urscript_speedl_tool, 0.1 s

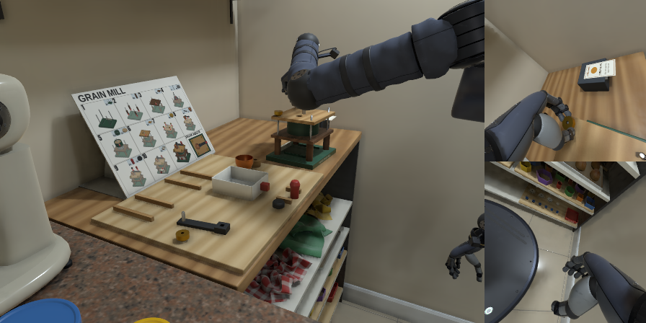R 780 820 1003, 24 93 -28, -60 37 70, 60, tips 15 9 125, 21 84 126, 4 85 125, -12 85 122, -28 87 109. L 191 238 1217, 0 100 0, 20 0 -98, 19, tips 17 -30 124, 24 -65 125, 6 -63 124, -9 -40 60, -21 -40 54. Camera 1308, 0 35 94, 100 1 0

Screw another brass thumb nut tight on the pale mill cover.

speedl(in_tool([0.000, 0.000, 0.000, 0.00, 0.00, 0.00]), a=5) # right
rq_move(95) # right
set_thumb([0.000, 0.000, 0.000]) # right
set_index([0.000, 0.000, 0.000]) # right
set_middle([0.000, 0.000, 0.000]) # right
set_ring([0.000, 0.000, 0.000]) # right
set_little([0.000, 0.000, 0.000]) # right
speedl(in_tool([0.010, -0.002, 0.002, 0.00, 0.03, 1.78]), a=5) # left
rq_move(245) # left
set_thumb([0.000, 0.000, 0.000]) # left
set_index([0.000, 0.000, 0.000]) # left
set_middle([0.000, 0.000, 0.000]) # left
set_ring([0.000, 0.000, 0.000]) # left
set_little([0.000, 0.000, 0.000]) # left
